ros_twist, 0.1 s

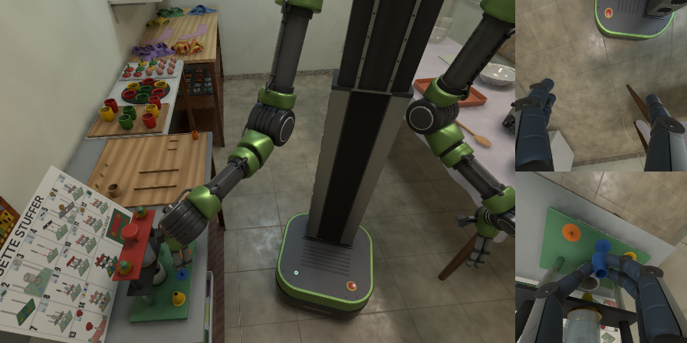R 510 -452 100, 13 -10 -99, 64 77 0, 15, tips 0 -18 145, 12 14 146, -12 13 146. L 171 390 -12, 0 0 -100, -100 0 0, 126, tips 0 75 145, 12 -74 147, -12 -74 147. Base. Camera 817 -128 809, -68 -20 -70, -26 97 -2

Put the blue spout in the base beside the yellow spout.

right_twist: {linear: {x: 0.003, y: 0.000, z: -0.020}, angular: {x: 0.00, y: 0.00, z: 0.00}}
right_gripper: {position: 0.000}
right_thumb: {thumb_x: 0.000, thumb_y: 0.000, thumb_z: 0.000}
right_index: {index_x: 0.000, index_y: 0.000, index_z: 0.000}
right_middle: {middle_x: 0.000, middle_y: 0.000, middle_z: 0.000}
left_twist: {linear: {x: 0.000, y: 0.000, z: 0.000}, angular: {x: 0.00, y: 0.00, z: 0.00}}
left_gripper: {position: 0.126}
left_thumb: {thumb_x: 0.000, thumb_y: 0.000, thumb_z: 0.000}
left_index: {index_x: 0.000, index_y: 0.000, index_z: 0.000}
left_middle: {middle_x: 0.000, middle_y: 0.000, middle_z: 0.000}
cmd_vel: {linear: {x: 0.000, y: 0.000}, angular: {z: 0.00}}
